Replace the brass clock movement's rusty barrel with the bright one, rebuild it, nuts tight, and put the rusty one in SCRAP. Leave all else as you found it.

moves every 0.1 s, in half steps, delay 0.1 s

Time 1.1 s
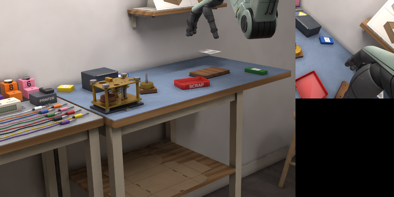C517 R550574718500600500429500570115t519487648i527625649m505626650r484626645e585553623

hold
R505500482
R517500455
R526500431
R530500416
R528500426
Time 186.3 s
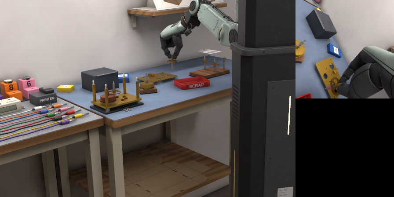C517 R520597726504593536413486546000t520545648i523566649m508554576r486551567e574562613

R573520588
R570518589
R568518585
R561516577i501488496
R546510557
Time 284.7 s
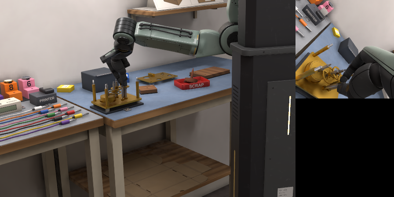C517 R469604648522593529448486584000t521546648i522567649m508554576r487551567e562561604

hold
hold
R500490500
R500482500
R500486500
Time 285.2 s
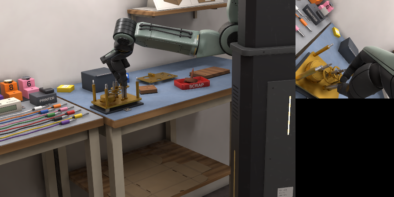C517 R469603648522593529448486584000t520546648i522567649m508554576r487551567e562561604

hold
hold
hold
R495500502
R491502504
R492506502
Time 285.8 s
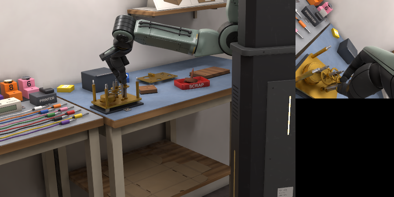C517 R468602649522593529448486584000t520546648i522567649m508554576r487551567e561561604

R495508502
R497508501
R500508500
R503508499
R502508501
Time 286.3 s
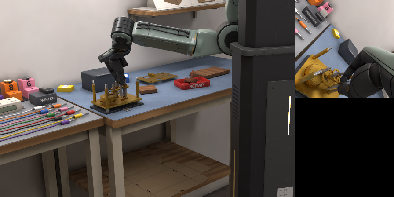C517 R467603649522593530448485584000t519546648i522567649m508554576r487551567e560561604

hold
hold
R503498499
R503490499
R502490501
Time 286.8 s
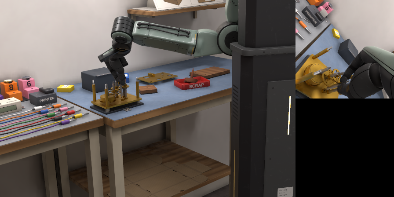C517 R468602649522593529448486584000t520546648i522567649m508554576r487551567e560561604

hold
R500498500
hold
hold
R502504496
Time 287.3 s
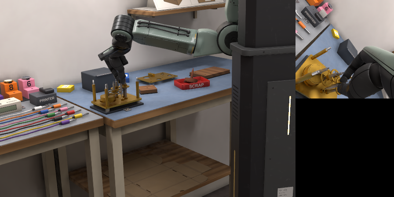C517 R468601649522593529448486584000t520546648i522567649m508554576r487551567e560561604

R504508493t504515495
R503512495
R501512498
hold
hold
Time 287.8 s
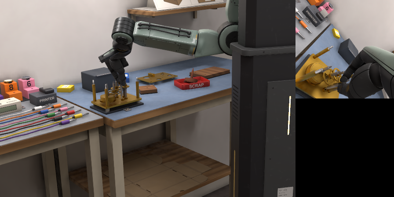C517 R468603648522593530448485584000t520546648i522567649m508554576r487551567e561561604

R502498501
R503490499
R500490500
R500494500
hold
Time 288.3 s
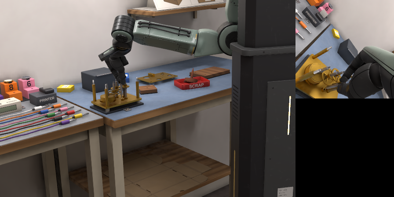C517 R468601648522593529448486584000t520546648i522567650m508554576r487551567e561561604

hold
R502506501
R504510502
R504510502
R502510501
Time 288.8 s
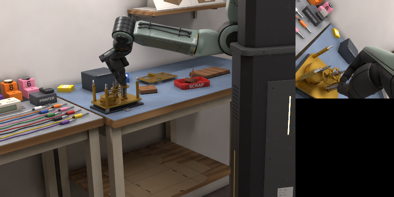C517 R469603648522593529448486584000t520546648i522567649m508554576r487551567e561561604

hold
R503508499
hold
hold
R502498501
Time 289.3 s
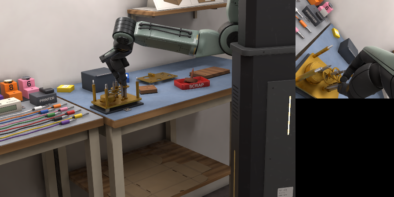C517 R469603648522593530448485584000t520546648i522567649m508554576r487551567e561561604

R502490501
R500490500
hold
hold
hold
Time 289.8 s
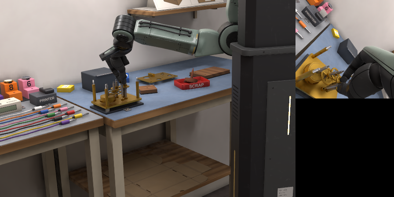C517 R469601648522593529448486584000t520546648i522567650m508554576r487551567e561561604

R502504505
R504508509
R503512506
R501512503
hold
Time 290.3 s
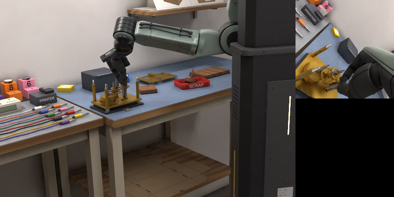C517 R469603649522593530448486584000t520546648i522567649m508554576r487551567e562561604

R503508499
hold
hold
R502498501
R502490501
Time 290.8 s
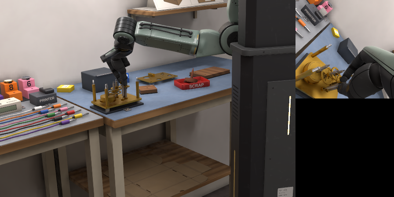C517 R469603649522593530448485584000t520546648i522567650m508554576r487551567e562561604

R500490500
hold
hold
hold
R498502495
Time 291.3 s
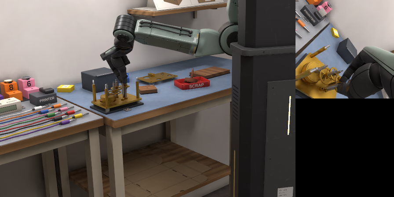C517 R469601649522593529448486584000t520546648i522567650m508554576r487551567e562561604

R496504491
R498506492
R498508495
R499508497
R500508500
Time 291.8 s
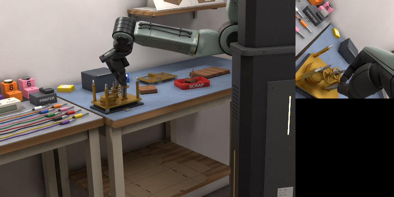C517 R469603648522593530448486584000t520546648i522567649m508554576r487551567e561561604

hold
R502508501
hold
hold
R502498501
R502490501
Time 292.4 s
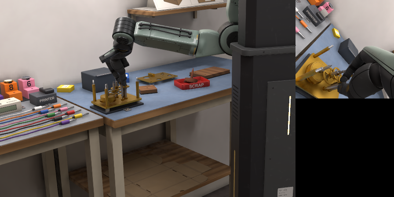C517 R469603648522593530448485584000t520546648i522567650m508554576r487551567e561561604

R502490501
hold
hold
R500500500
hold
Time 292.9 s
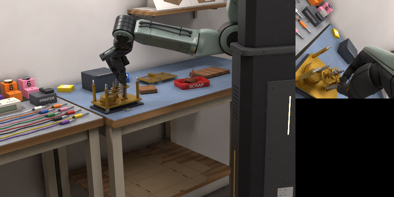C517 R469601648522593529448486584000t520546648i522567650m508554576r487551567e561561604

R498504504
R497508505
R498510504
R499510502
R500510500
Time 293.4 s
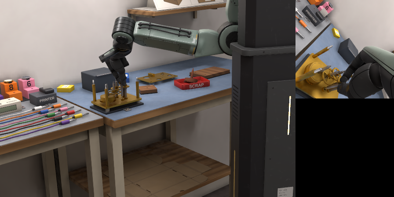C517 R468603649522593529448486584000t520546648i522567649m508554576r487551567e561561604

hold
hold
R502498501
R502490501
R502490501
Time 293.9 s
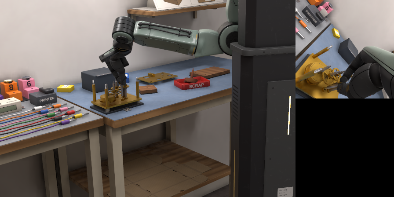C517 R468602648522593529448486584000t520546648i522567650m508554576r487551567e561561604

R500494500
hold
hold
R503504499
R505508498
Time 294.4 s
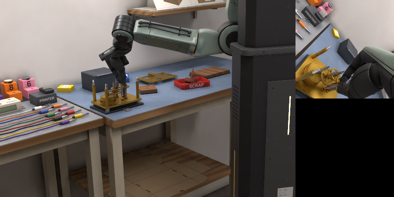C517 R468602648522593529448486584000t520546648i522567650m508554576r487551567e561561604

R504512500
R502512501
hold
hold
hold
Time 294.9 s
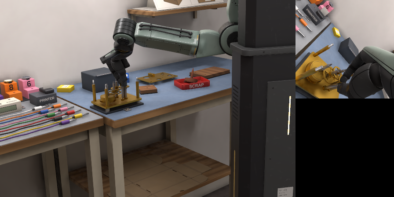C517 R469604648522593529448486584000t521546648i522567650m508554576r487551567e562561604

R501504498
R501506498
R502508501
R500506500t502512496i501491497
R500502500t501504499i500497499
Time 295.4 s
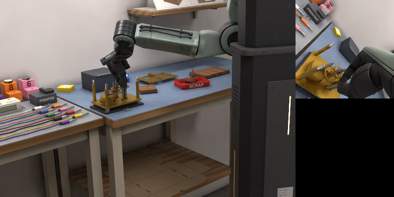C517 R469605648522593529448486584000t521546648i522567650m508554576r487551567e562561604

Rt500499500i500501500
hold
Rt500499500
Ri500501500
Rt501497500i500503500
Rt501496500i500504500
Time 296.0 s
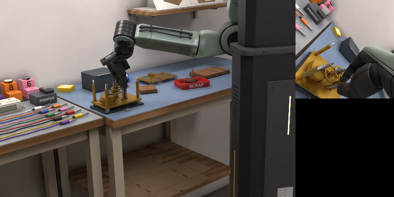C517 R469605648522593529448486584000t520544649i522570650m508554576r487551567e562561604

R500498500t500496500i499503500m500500501r500499501
R500482500t499497500m500499506r500498506
R501462503t499498500i499501500m500499505
R504454518t499495500i499505500m500499508r500499507
R507456541t500492500i499508500m500500505r500499507
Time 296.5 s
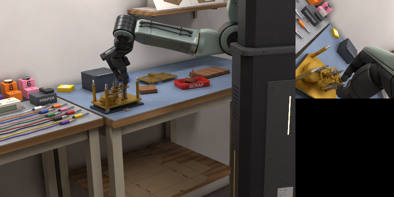C517 R469600649522593529448486584005t520539649i521574650m508553581r487549572e562561604

R519462570497498501500t500489500i499510500m500501505r500499506
R528470595494496503500t500489500i499511500m500500503
R534484605492494507500t500489500i499511500m500500503
R536496604491492509500t500489500i499511500
R537502603491492509500t500489500i500511500m500500502
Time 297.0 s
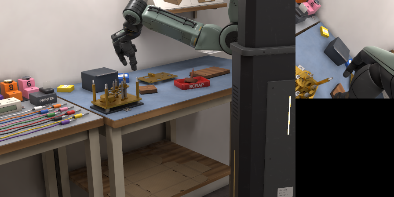C517 R476592672518595524445489583029t520523649i520590650m508553588r487548579e564561607

R538506601492492507500t500489500i500511500
R537510600492492507500t500489500i500511500
R536516602491492509500t500489500i500510500
R536518604489492508500t500489500i500510500
R538522610489492508500t500489500i500510500
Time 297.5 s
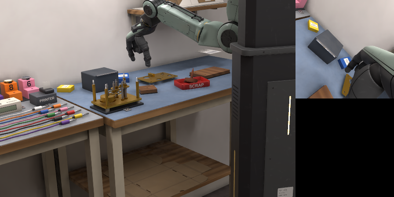C517 R486595699509598515439494579055t520505649i519608650m508553589r487548579e565561613

R540528615489492508500t500489500i500511500
R541534616489494508500t500489499i500510499
R539536612489494508500t500491498i500508498
R534536601490494506500t500495499
R527534583493496505500
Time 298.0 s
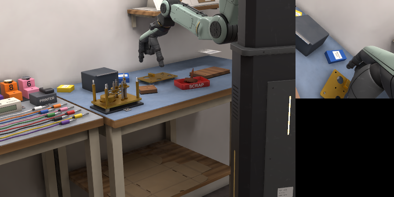C517 R496604730502600504434499575079t519489648i519622649m508553589r487548579e561557631

R518526558495496504500t500499500
R510516535
R505508516500500500500
hold
hold
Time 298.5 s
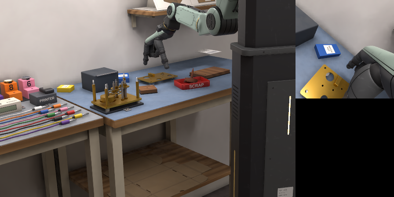C517 R500609741500600500432500573081t519487647i519622649m508553589r487548579e559552644

hold
Ri501503499m500500501
Ri503503499m499501513r500499506
Ri505503499m498514538r499503531
Ri506504499m497548554r497526557
Ri505505499m498563543r496566556
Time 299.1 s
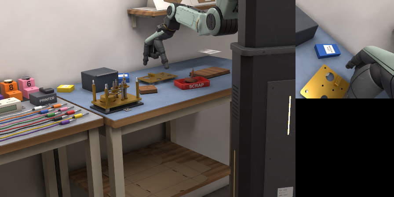C517 R500609741500600500432500573081t519487647i522620650m507554608r487546591e559552644

Rm499550518r498567532
Rm500529503r501543507
Rm500513500r501519498
Rm500507500r500511498
R500508500500498500500
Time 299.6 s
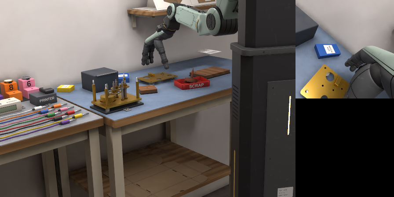C517 R500609741500600500432500573115t519487647i527625649m505623650r484619646e559552644

R500524500
R500534500500498500500
R500536500
R500534500
R500532500
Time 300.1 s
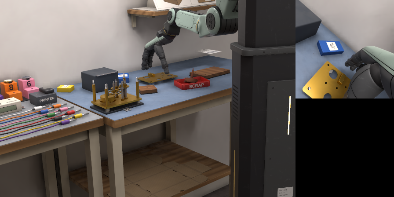C517 R500616741500600500431500572115t519487647i527625649m505626650r484626645e559552644

R500530500
R500530500
R500524500t500503501i500497501m500497500r500496500
R500510500500498500500t500505501i500495501m500495500r500495500
Rt500504501r500495500
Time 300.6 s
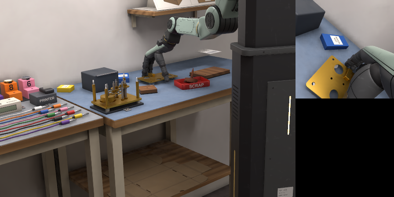C517 R500624741500600500431500572115t519487648i527625649m505625650r484625645e559551645

R501500498t500504501i500496500m500495500r500494500
Rt500506500i500496500m500495500r500494500
Rt500505500i500500499m500495500r500494500
Rt500499500i500502500m500495500r500494500
Rm500495500r500494500
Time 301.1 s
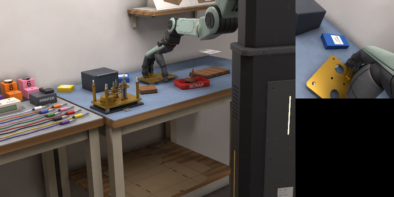C517 R500624741500600500430500572104t520495649i527619650m505617650r484616645e559551646

R500500500500502500500t500507501i500495501m500499500r500499500
Rt500523502i500487502m500498500r500498500
Rt501535501i500482502m500495500r500497501
Rt501536500i499482501m500491500r500494501
Rt500534500i499481502
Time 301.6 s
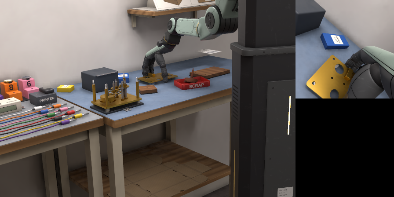C517 R500624741500600500431500572100t520497649i527617650m505616650r484614645e559551645

Rt500533500r500495500
R500492500i500481502
R499480497
R492468489t499533500r501494501
R485462473
R478454456
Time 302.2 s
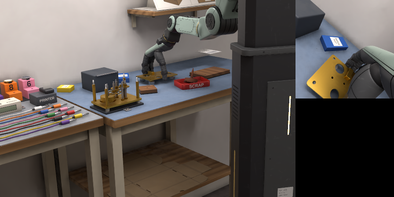C517 R499621740500600500431500572100t520497649i527617650m505615650r484614645e559552644

R473452442
R469450435
R470452434r500495500
R469452435
R468454434
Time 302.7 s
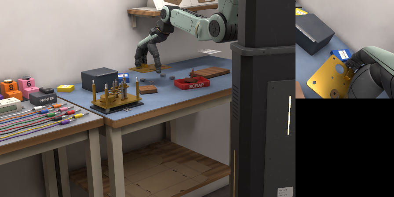C517 R492608725500600501431500573100t520497649i527617650m505615650r484614646e560557632

R467456432
R468460430
R466462429
R467466427
R468474425
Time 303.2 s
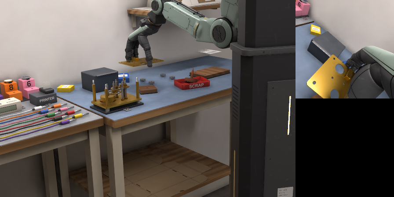C517 R483597706500600501431500573100t520497649i527617650m505615650r484614645e561559622

R467480423t498533500
R467486423
R468492421
R468496421500502500500
R471502420
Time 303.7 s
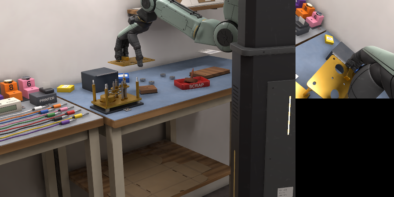C517 R474593684500600500431500573100t519497649i527617650m505615650r484614645e563561614

R471506420
R470508422
R468508421
R469510424
R475510434
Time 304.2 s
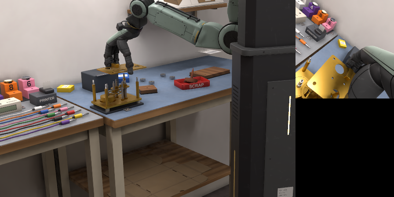C517 R465595662500600501432499573100t519497649i527617650m505615650r484614645e565561609

R481506451t501533500i500481502
R489502471497500501500
R497500489
hold
hold
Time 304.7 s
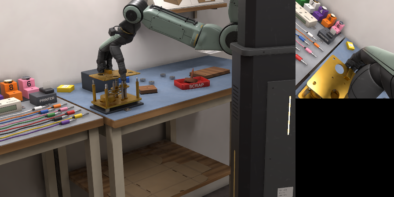C517 R461597651500600500432500573100t519497649i527617650m505615650r484614645e564561607

hold
R500508500501500498500
R500516500
R500510500
hold
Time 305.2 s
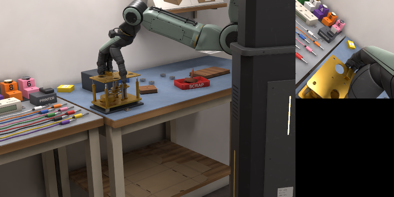C517 R461599651501600500432500573100t519497649i527617650m505615650r484614645e564562607

R501498498
hold
R500498500503500499500
R500498500
R501500498503498499500
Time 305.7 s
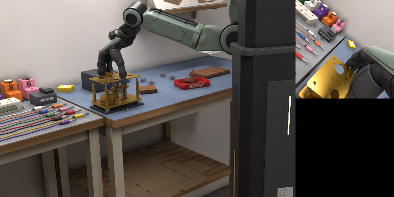C517 R461600651501600501432500573100t519497649i527617650m505615650r484614645e565562607

R501500498
R502498496500500500500
R501498498
R503500499
hold
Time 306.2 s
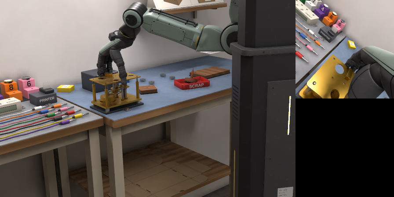C517 R461601650501600502432500573100t519497649i527617650m505615650r484614645e565562607

R502498501
R501498503
hold
R499498502
R498498499
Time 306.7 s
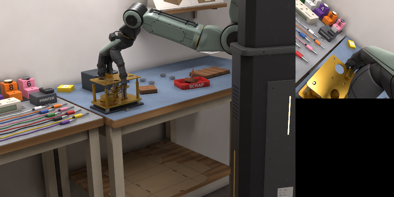C517 R461601651501600501432500573100t519497649i527617650m505615650r484614645e565562607

R498498499
R499498497
R501498498
hold
R503498499
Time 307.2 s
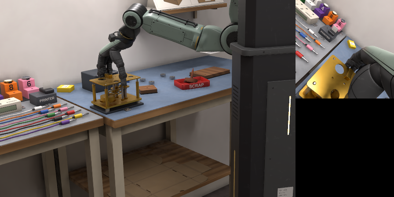C517 R461601651501600501432500573100t519497649i527617650m505615650r484614645e565562607

R502500501
hold
R500500500
hold
hold
